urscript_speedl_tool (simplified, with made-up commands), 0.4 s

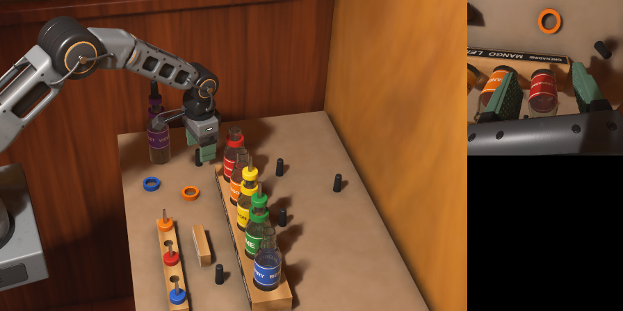R -79 1022 1297, 0 100 0, -46 0 89, 64. Base. Camera 1178, 0 63 78, 100 0 0

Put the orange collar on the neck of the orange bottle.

speedl(in_tool([0.062, 0.026, 0.207, 0.01, 0.00, 0.22]), a=5)
rq_move(81)
set_base([0.000, 0.000, 0.000])
